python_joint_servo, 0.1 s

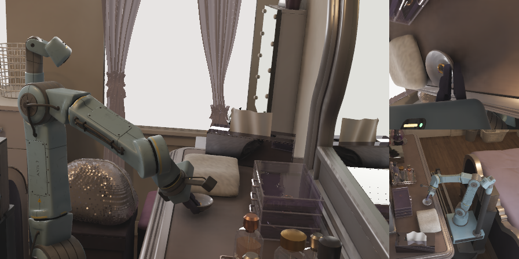R joints 39 -15 14 123 28 70 126, 399 -14 24, 52 40 -76, -3 -88 -48, 5. Torso joints 343. Base. Camera 438 -1130 537, -4 96 -27, 100 6 6
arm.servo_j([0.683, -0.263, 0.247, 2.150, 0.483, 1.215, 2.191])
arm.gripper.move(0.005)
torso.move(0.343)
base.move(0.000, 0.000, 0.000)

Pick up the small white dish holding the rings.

arm.servo_j([0.683, -0.273, 0.251, 2.067, 0.425, 1.291, 2.242])
arm.gripper.move(0.000)
